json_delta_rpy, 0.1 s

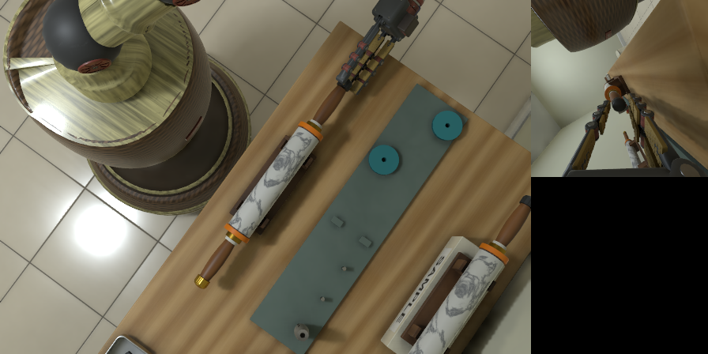R 422 257 64, -3 -98 -21, 44 17 -88, 37. Base. Camera 467 -99 1352, -6 7 -100, 83 56 -1

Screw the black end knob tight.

{"arm": {"rotation": {"roll": 0.6, "pitch": 11.4, "yaw": 2.3}}}
